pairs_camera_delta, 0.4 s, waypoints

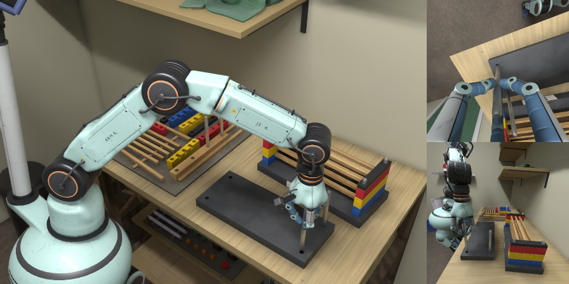R 234 204 1156, 4 80 61, -2 -60 80, 8, tips 0 -12 145, 10 6 145, -10 6 145. Base. Camera 1033, -4 -79 -61

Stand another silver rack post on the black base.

position x=+2 y=+7 z=+5 grip=-8 thumb thumb_x=+0 thumb_y=+4 thumb_z=-2 index index_x=-8 index_y=-4 index_z=-4 middle middle_x=+6 middle_y=-3 middle_z=-4 | base forward=+0 left=+0 turn_left=+0.0
